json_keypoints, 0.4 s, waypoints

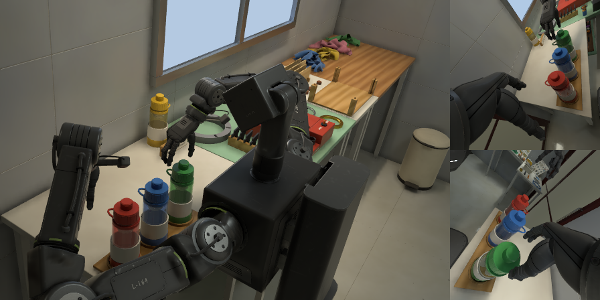R 357 -118 1025, 2 0 -100, 28 96 1, 68, tips 13 2 105, 20 82 106, 6 82 105, -8 34 55, -18 33 50. L 345 235 1112, 0 0 -100, -70 71 0, 81, tips 13 11 103, 20 -86 105, 5 -90 105, -8 -34 56, -18 -33 50. Base. Camera -254 817 1736, 39 -77 -51, -85 -52 13
{"right": {"points": [354.8, -118.5, 1145.2, 344.6, -160.4, 1024.9, 368.8, -76.2, 1025.4], "thumb": [12.8, 1.9, 105.2], "index": [19.9, 81.9, 105.8], "middle": [5.7, 82.4, 105.1], "ring": [-7.9, 33.8, 54.9], "little": [-17.6, 33.0, 49.6]}, "left": {"points": [345.3, 234.7, 1231.9, 309.8, 270.5, 1112.0, 380.4, 198.9, 1111.9], "thumb": [12.5, 11.1, 103.0], "index": [20.1, -85.7, 105.4], "middle": [5.0, -90.1, 105.3], "ring": [-8.3, -33.5, 55.6], "little": [-18.3, -33.2, 49.6]}, "base": [0.0, 0.0, 0.000]}

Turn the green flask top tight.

{"right": {"points": [342.8, -119.6, 1141.5, 332.5, -164.3, 1021.4, 354.4, -74.8, 1021.6], "thumb": [12.8, -3.5, 104.6], "index": [19.9, 80.8, 105.9], "middle": [5.7, 81.3, 105.1], "ring": [-8.9, 33.8, 55.8], "little": [-17.5, 32.1, 50.0]}, "left": {"points": [345.5, 234.8, 1231.4, 310.0, 270.6, 1111.4, 380.6, 199.0, 1111.3], "thumb": [11.9, 11.7, 102.8], "index": [21.0, -89.3, 103.7], "middle": [5.2, -89.7, 106.1], "ring": [-8.4, -33.4, 55.6], "little": [-17.3, -33.3, 48.9]}, "base": [-0.1, 0.0, 0.000]}
